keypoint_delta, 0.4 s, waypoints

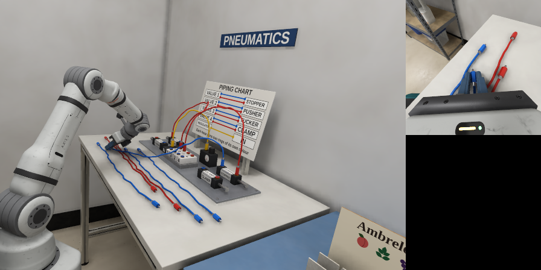R -408 400 1201, -70 67 26, 34 -1 94, 13. Base. Camera 1240, 3 24 97, 99 -11 0

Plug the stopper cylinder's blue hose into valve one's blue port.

R505368504579558491563554468 B500500500
